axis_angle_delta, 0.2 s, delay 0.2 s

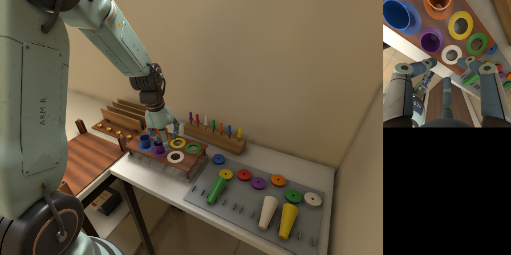R 383 130 152, 11 -3 -99, 37 -93 7, 46, tips 0 -31 146, 27 15 146, -27 16 147. Base. Camera 11 -340 644, 59 55 -60, 65 -76 -5

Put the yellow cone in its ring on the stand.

position: 2.5 -9.5 -0.4; rotation: -0.02 0.91 0.42 9.6; gripper: 4.6; thumb: 0.0 0.0 0.0; index: 0.0 0.0 0.0; middle: 0.0 0.0 0.0
base: 0.0 0.0 0.0
